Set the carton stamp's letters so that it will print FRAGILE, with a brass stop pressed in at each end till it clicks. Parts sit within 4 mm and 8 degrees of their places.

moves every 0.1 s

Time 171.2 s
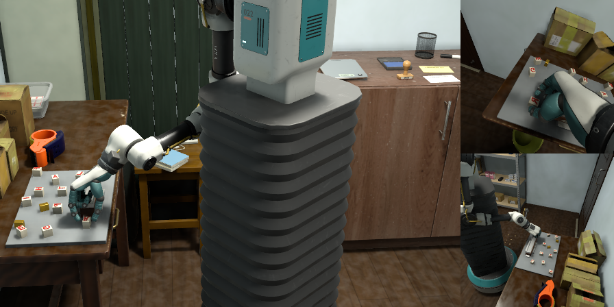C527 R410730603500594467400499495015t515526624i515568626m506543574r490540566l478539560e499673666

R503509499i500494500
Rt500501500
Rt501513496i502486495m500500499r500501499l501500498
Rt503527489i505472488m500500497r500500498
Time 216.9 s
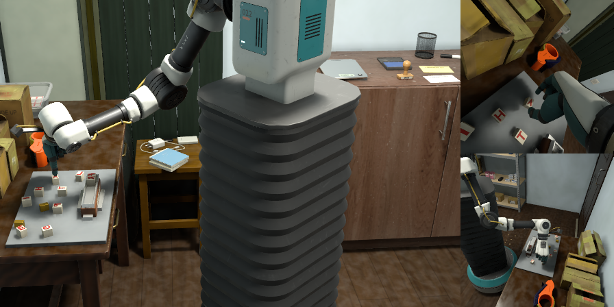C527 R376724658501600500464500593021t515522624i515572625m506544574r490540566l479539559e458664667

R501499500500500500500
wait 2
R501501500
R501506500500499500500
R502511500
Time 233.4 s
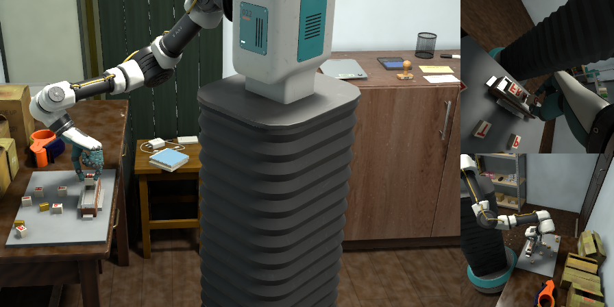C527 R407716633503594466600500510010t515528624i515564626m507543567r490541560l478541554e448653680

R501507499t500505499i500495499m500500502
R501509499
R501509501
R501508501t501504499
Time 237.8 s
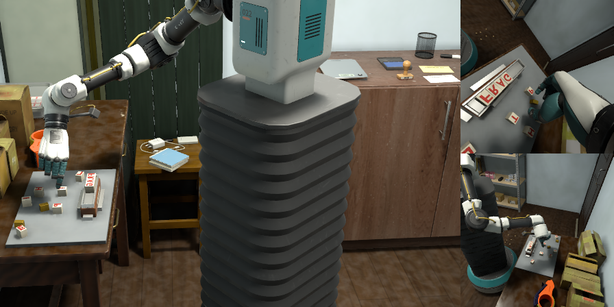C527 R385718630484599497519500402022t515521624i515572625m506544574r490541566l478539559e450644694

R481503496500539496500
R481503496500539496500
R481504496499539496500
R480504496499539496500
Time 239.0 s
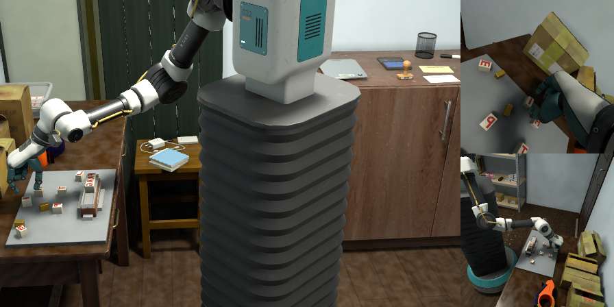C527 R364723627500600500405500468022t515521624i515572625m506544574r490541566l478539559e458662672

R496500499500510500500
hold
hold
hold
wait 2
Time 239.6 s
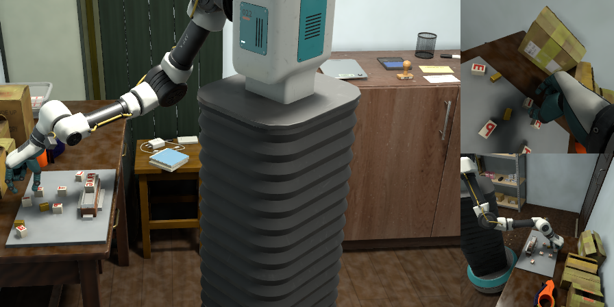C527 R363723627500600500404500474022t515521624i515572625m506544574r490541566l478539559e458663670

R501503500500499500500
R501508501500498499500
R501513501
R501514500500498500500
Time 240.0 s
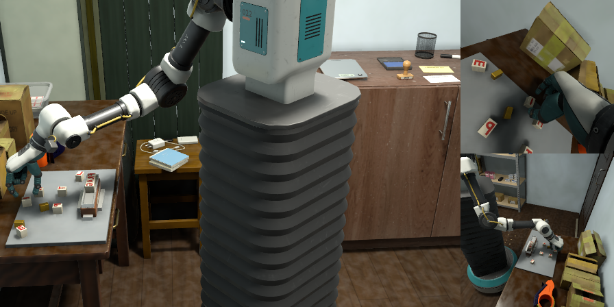C527 R364727627501600500404501472022t515521624i515572625m506544574r490541566l478539559e458663669

R502514499
R501510499
R501505499
hold
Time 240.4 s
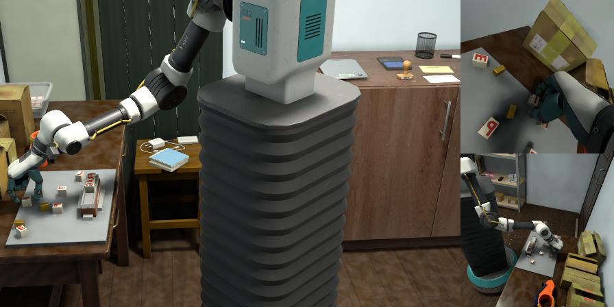C527 R364731627500600500404500471022t515521624i515572625m506544574r490541566l478539559e458664666

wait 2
Rt501505500i500496500
hold
Rt500505500i500496500
Rt500504500i500496500
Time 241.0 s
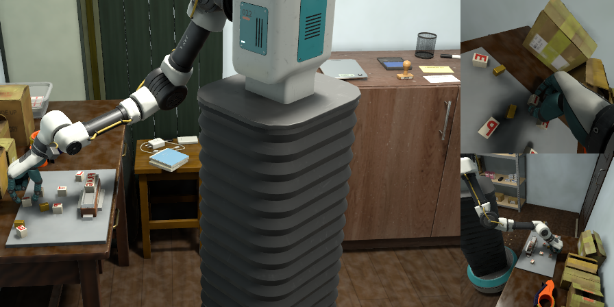C527 R364731627500600500404500471015t515526624i515569625m506544574r490541566l478539559e458664666

Rt500504500i500496500
Rt500503500i500496500
Rt500506499i500494499m500500499
Rt502524491i503476491m500500497r500500498l500501498
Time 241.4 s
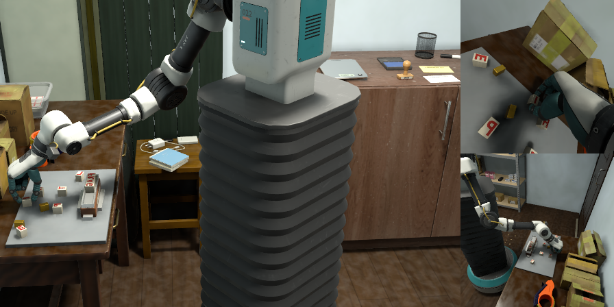C527 R364731627500600500404500471010t515529624i515565625m506544574r490541566l478539559e458664666

Rt505540480i507462480r500500497l501500497
Rt505538481m500500497l501501497
R501494500t504535484i507465483m500500497r500500497l501501497
R501487500t503531487i506469486m500500497r500500497
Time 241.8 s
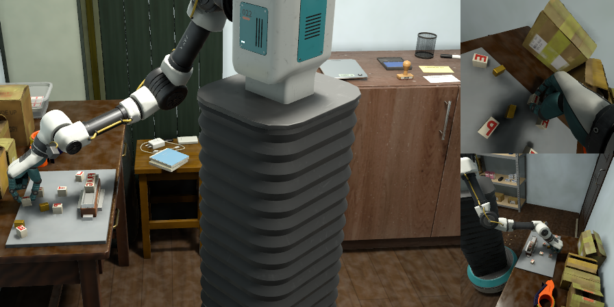C527 R364730627500600500404500471007t515532624i516564625m506544570r490541562l479540556e458664667

R508478499500501500500t502526490i504473489m500500497l500500498
R520471499500503500500t502520493i504480493m500500497r500500497l500500498
R536470499500505500500t501514496i501485496m500500497l500500498
R550474499501506500500t504512497i496487496m500500497r500501497l500501498
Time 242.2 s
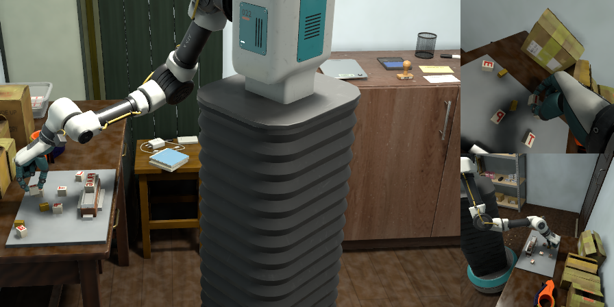C527 R372720627500600500403500475008t513531624i517564625m506544566r490541559l478540553e462663675

R559480498500507500500t505513496i499486495m500500497l500501498
R563483498500508500500t504511497i500489497m500500497r500501498
R561487498500508499500t502508498i501492498m500501498r500501498l500501499
R559492498500507499500l500501499
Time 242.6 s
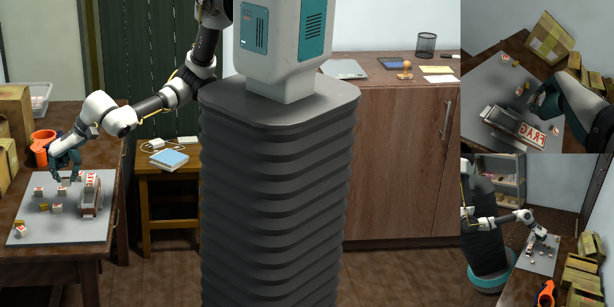C527 R395714628500600500401500485009t516530624i515565625m506545563r490542556l478541551e478664684

R549497498500506499500r500501499
R535503499500505499500t500508498i501492498
R519504498
hold
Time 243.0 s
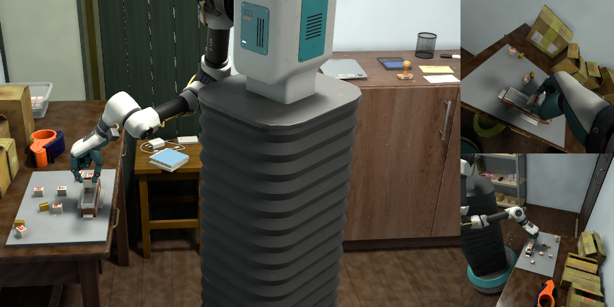C527 R408715628500600500400500490010t516530624i515565625m506545563r490542556l478542551e491666684

hold
hold
hold
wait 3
R500500498
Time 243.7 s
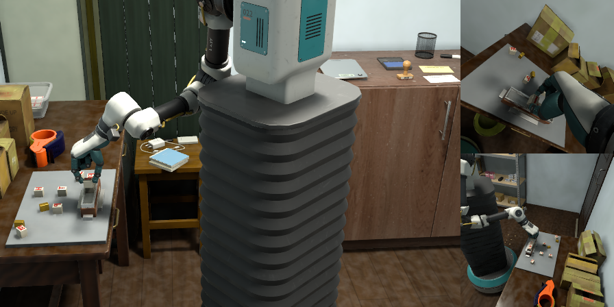C527 R408715628500600500400500490010t516530624i515565625m506545563r490542556l478542551e492667684

hold
hold
hold
R501500499501497500500
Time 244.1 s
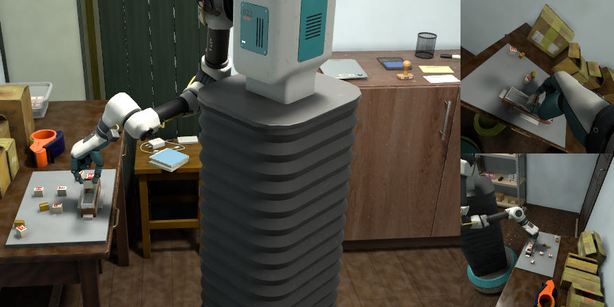C527 R407716627500600500400500490010t516530624i515565625m506545563r490542556l478542551e492667683

R501502500501495500500
R501506500500495500500
R500508499
R500509499
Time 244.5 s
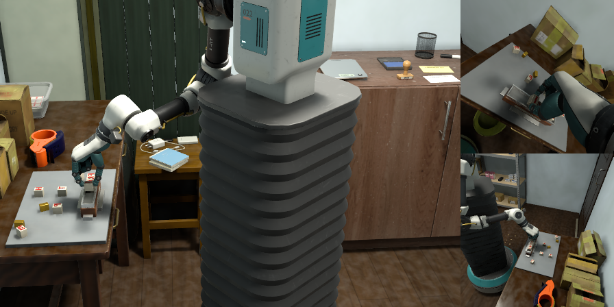C527 R408718628501600500401501485010t516530624i515565625m506545563r490542556l478542551e492666685

R500509500
R500508500t499508498
R500507500
R500505500
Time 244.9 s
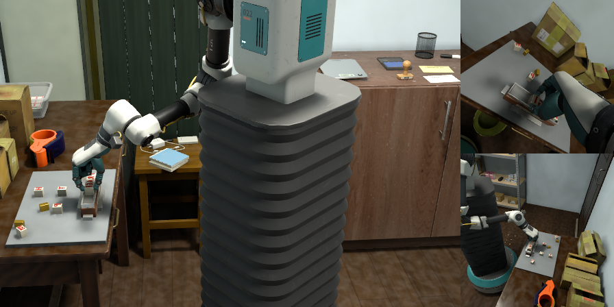C527 R408722628501600500401501485010t515530624i515565625m506545563r490542556l478542551e493667684

R500503499
hold
hold
hold
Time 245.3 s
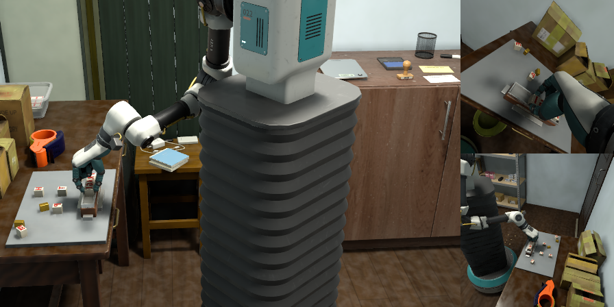C527 R408722628501600500401501485010t515530624i515565625m506545563r490542556l478542551e493667683

Rt501504499i501496499
Rt501500500i500499500
Rt500498500i500502500
Rt500496500i500504500
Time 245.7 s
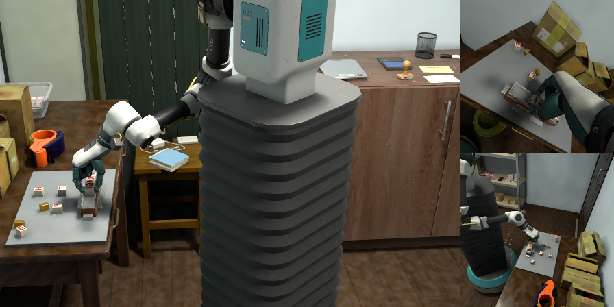C527 R408722628501600500401501485012t515528624i515566626m506545563r490542556l478542551e493667683

Rt500492500i500507500m500500502r500499502l500499501
Rm500499507r500497503l501497503
Rt500496500i500503500m500498508r500498506l500499504
Rm500499507r500499504l501499503
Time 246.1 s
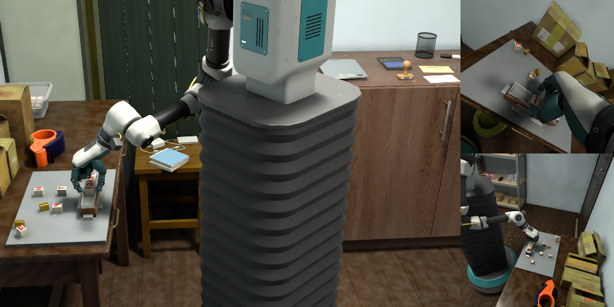C527 R408722628501600500401501485021t515522624i515572626m506543570r490540560l478540554e493667683

R500496499m500500505r500500503l501499506
R500491499m500500502r500500502
R499486502500505500500m500500502r500500502
R497484508499513500500r500500502
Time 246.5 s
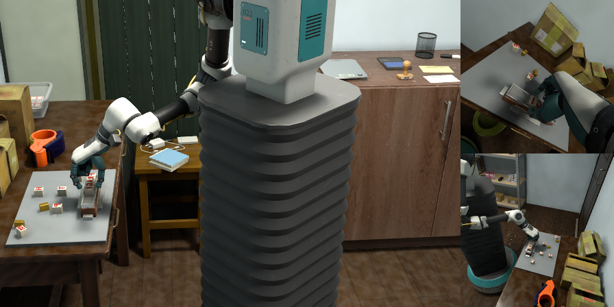C527 R407719629500600500401500489021t515522624i515572626m506543573r490540563l479539559e492666684

R495487514498523500500r500500502
R492493520498532501500r500500502
R491497523497537501500
R490499525497539501500r500500501
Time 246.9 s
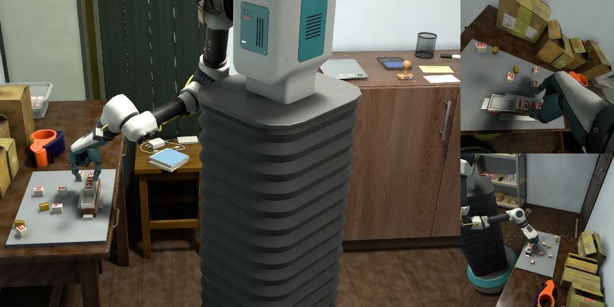C527 R404717637499600496405500530021t515522624i515572626m506543574r490540565l479539559e490666684

R490499525497539501500
R490499525498539502500
R491499524498540502500
R491499524498539503500
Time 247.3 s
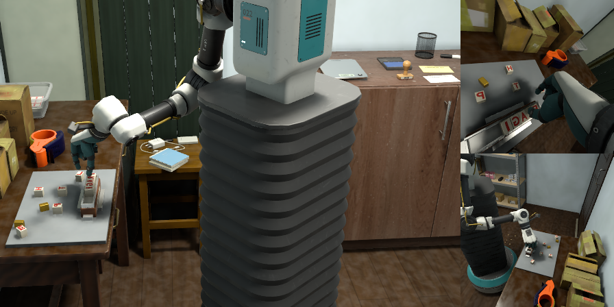C527 R400717646494600494432500574021t515522624i515572626m506543574r490540566l479539559e485667681

R490498524498540503500
R490498524499539503500
R491499524499540503500
R491499524500539503500
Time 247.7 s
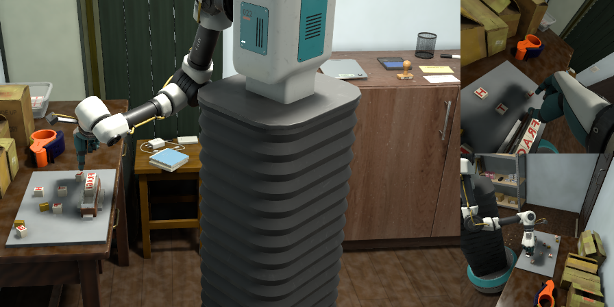C527 R396717656487599497478500598021t515522624i515572626m506543574r490540566l479539559e475666678

R492504521500536503500
R493511517500528502500
R496517511500519501500
R498515507501512501500
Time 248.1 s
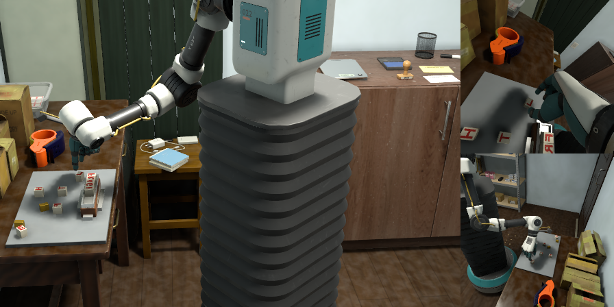C527 R393722662484599502513500599021t515522624i515572626m506543574r490540566l479539559e468665675

R499509503501507501500
hold
hold
hold
R501503499
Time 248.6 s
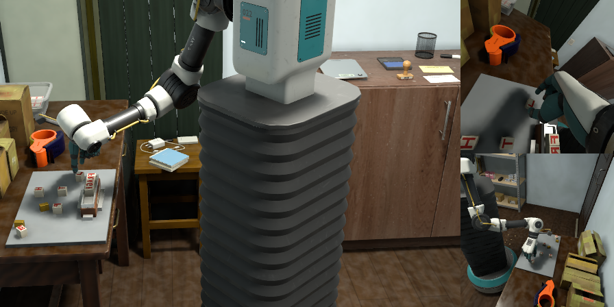C527 R393724663483599503517500599021t515522624i515572626m506543574r490540566l479539559e467666673

R501508498499499500500
R501513498
R501514499500499501500
R501512499
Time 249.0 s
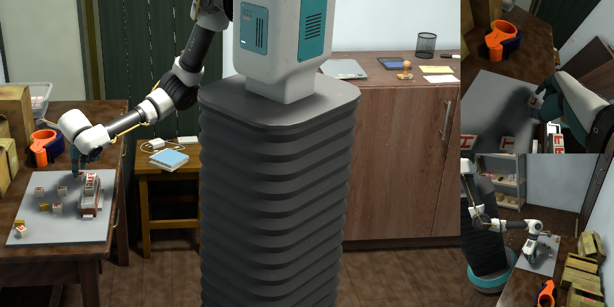C527 R393728663483599502516500599021t515522624i515572626m506543574r490540566l479539559e468667671

R501509499
R500504499
hold
hold
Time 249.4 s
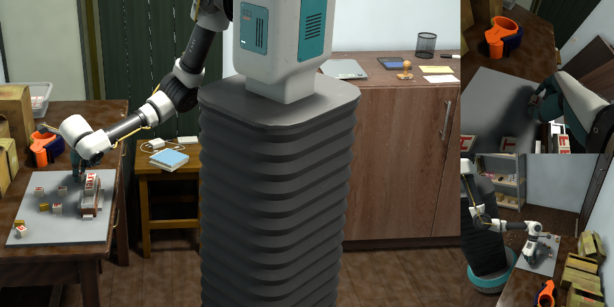C527 R393731663483598503516500599021t515522624i515572626m506543574r490540566l479539559e468667670

hold
hold
hold
R501498500
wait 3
Rt500505500i500495500
hold
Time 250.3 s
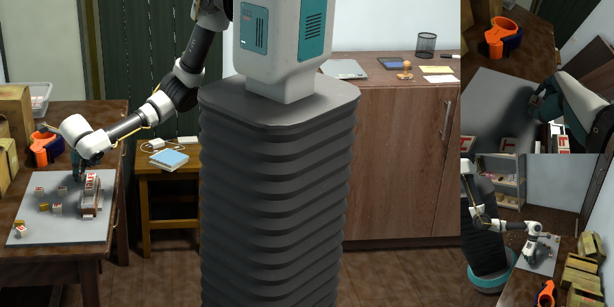C527 R393731663483598503516500599020t515522624i515571626m506543574r490540566l479539559e468667670

Rt500505500i500494500
Rt500504500i500495500
Rt500505499i500494499
Rt502522493i503478492m500500498r500501498l500501498
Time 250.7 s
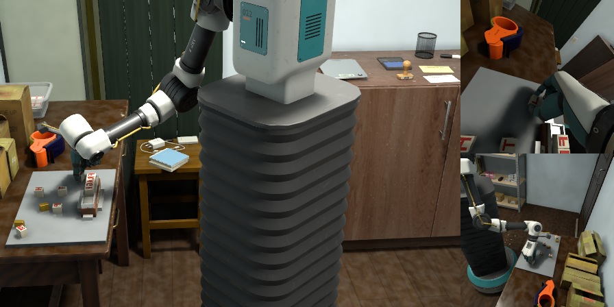C527 R393731663483598503516500599011t515528624i515565626m506543574r490540566l479539559e468667670

Rt504535485i506466484m500500497r500500497l500500497
Rm500500497l501500497
R500495499m500500497r500500497l501500497
R501490499t503530487i505470486m500500497r500500497
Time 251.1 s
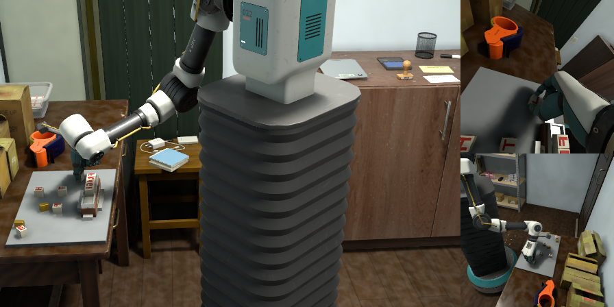C527 R393731663483598503516500599007t515531624i516563625m507543570r490540562l479539556e468667670

R501480498500498500500t503527490i504473489m500500497l500500498
R502470496500494500500t502522492i503477491m500500497r500500497l500500498
R504463490500487500500t502518494i502481493m500500497l500500498
R507462483500478500500t501513496i501486495m500500497r500501497l500501498
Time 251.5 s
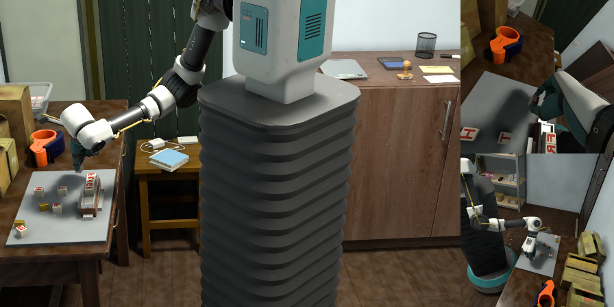C527 R393721661482598501508500600008t515530624i515563625m507543567r491540559l479539553e469666675

R509471477500470499500t501509498i502490497m500500497l500501498
R510484473500464500500t501507498i501492498
R511495470500462500500t501509498i501491498m500501498r499501499l500501499
R511499469500461500500t502514496i502487496
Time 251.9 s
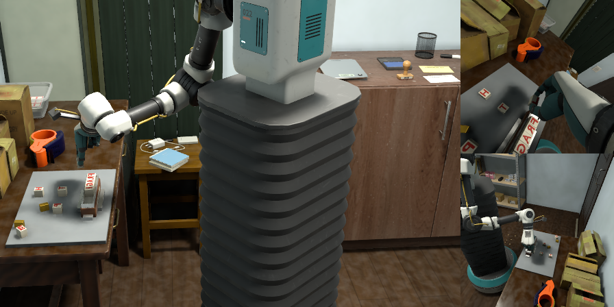C527 R397714652484599494465501594009t515529624i515564625m507544564r491541557l479540552e478667680

R510499470500461500500t502515496i503485495m500501499r499501499l500501499
R510499470500460500500r500502499
R510499470500461501500i502486496
R510499470500461501500t502517495i502484495
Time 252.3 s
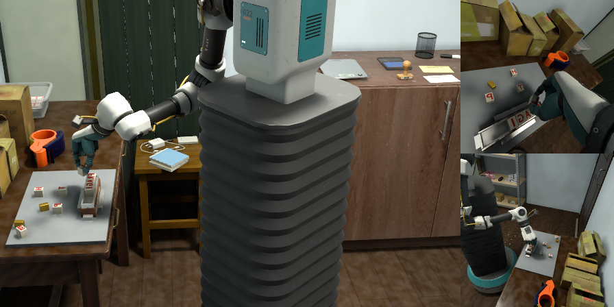C527 R401714640490599487423500563009t515530624i516563625m507545563r490543556l478541551e488667683

R511499469500461500500t502518495i502483495
R510499469500460500500t501516495
R509499470499462500500t501514496i502485495
R508500475499467500500t501511497i501488496
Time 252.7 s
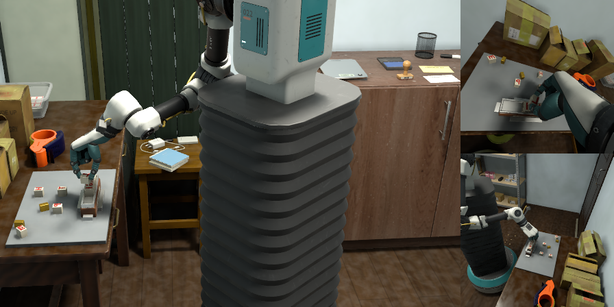C527 R406714629497599484401500517009t515530624i515564626m507545563r490543556l478541551e491665687

R507501480499475500500t501508498i501491497
R504503486500483500500t501506498i501493498
R502503492500491500500m500500501r500500501l500500501
Rt501509498i502491498
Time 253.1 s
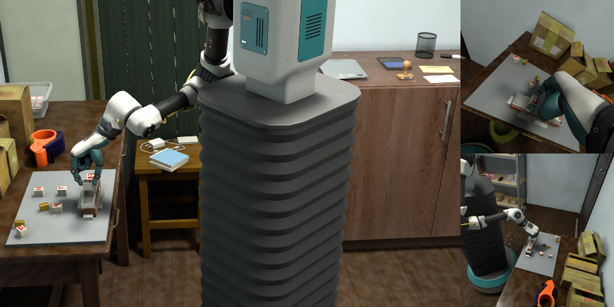C527 R408715623501599483400500491010t515529624i515564625m507545563r490543556l478541551e491664688

R501500498t501514496i502487496
R500499499500500500500t502519494i503481493
Rt501518495i502482494r500500499
R500499499t501517495i503483494m500501499
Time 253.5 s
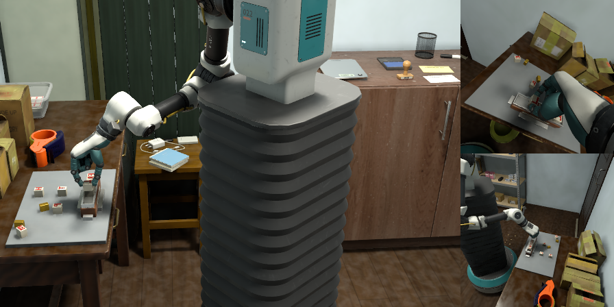C527 R408715623502599483400500490009t515530624i515563625m507545563r490543557l478541552e491664689

R500502499l500500499
R500504499t501516495
R500506499t501515496i502485496
R500508499i502486496
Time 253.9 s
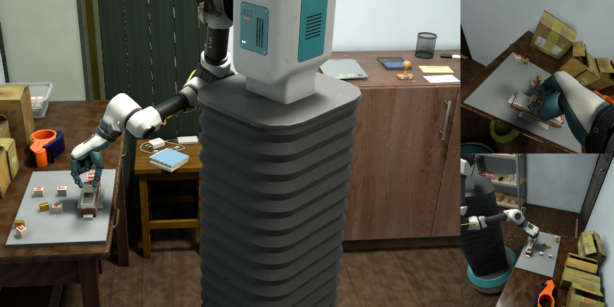C527 R408717623502599483400500490010t515530624i516563625m507545562r490543556l478541551e491664688

R500509499t502514496
R500510499t501511497i501488496
R501509499t501508498i501491497
R500507500t501506499i501493498m500500501
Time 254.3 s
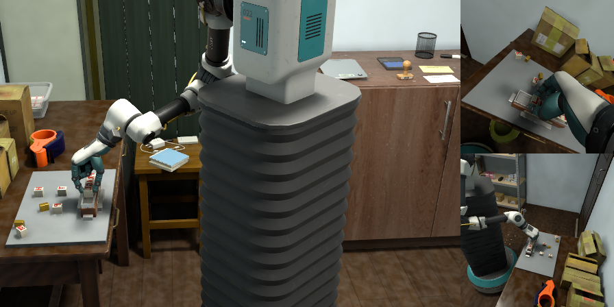C527 R408721623502599483400500490010t515530624i515564625m507545562r490543556l478541551e492665686

R500505500i501494499m500499502r500500501l501500501
R500503500t501509498i501491498
Rt500510497i501489497m499500500
Rt500508498i501491498m500500499r499500500
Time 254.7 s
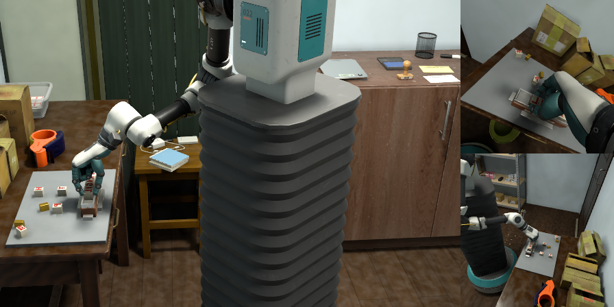C527 R408722624502599483400500490010t515529624i515564626m507545564r490543557l478541552e493665686

Rt500506498i501493498m499500500
Rt500504499i501495499m500500502r500499501l500500501
Ri500496499m500499503r500499502l500499502
Ri501495499m500499503r500499503
